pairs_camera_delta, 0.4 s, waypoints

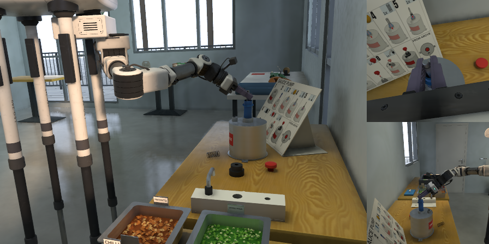R 259 -103 1251, 84 53 8, -10 30 -95, 11. Base. Camera 467, -5 -97 -25

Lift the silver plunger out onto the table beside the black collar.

position x=-1 y=-6 z=-15 rotation rx=+1.8 ry=+0.3 rz=-0.4 grip=-10 | base forward=+0 left=+0 turn_left=+0.0
